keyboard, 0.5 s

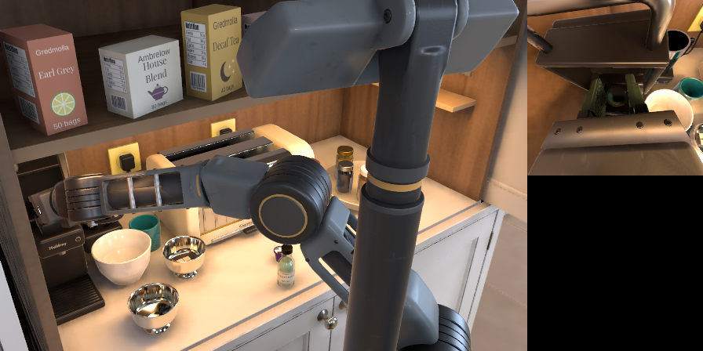R -402 489 795, -66 42 62, 69 0 73, 34. Camera 732, 0 48 88, 100 0 0

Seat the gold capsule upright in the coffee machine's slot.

> a1 f4 z15
